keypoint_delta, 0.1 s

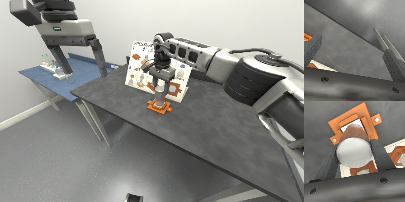R 43 286 420, 0 100 0, -73 0 68, 55. L -202 129 293, 0 100 0, -99 0 16, 110. Base. Camera 396, 0 65 76, 100 0 0

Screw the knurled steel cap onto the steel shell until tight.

R500500501467500490533500510 L500500500 B500500500
